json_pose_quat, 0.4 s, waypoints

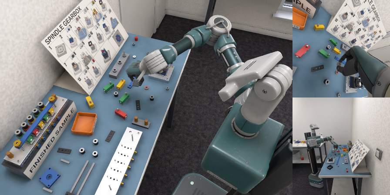R 526 -89 120, -1 -16 -99, 100 -1 -1, 4, tips 15 34 124, 16 60 125, 7 44 65, -10 42 58, -22 41 52. Base. Camera 86 461 915, 35 -50 -79, -81 -58 0
{"arm": {"position": [0.526, -0.089, 0.120], "rotation": [0.054, 0.707, 0.703, -0.059], "gripper": 0.004, "thumb": [0.015, 0.034, 0.124], "index": [0.016, 0.060, 0.125], "middle": [0.007, 0.044, 0.065], "ring": [-0.010, 0.042, 0.058], "little": [-0.022, 0.041, 0.052]}, "base": [0.000, 0.000, 0.000]}

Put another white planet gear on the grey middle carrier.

{"arm": {"position": [0.533, -0.214, 0.132], "rotation": [0.043, 0.815, 0.573, -0.074], "gripper": 0.000, "thumb": [0.016, 0.039, 0.123], "index": [0.016, 0.055, 0.124], "ring": [-0.010, 0.042, 0.057], "little": [-0.021, 0.041, 0.053]}}
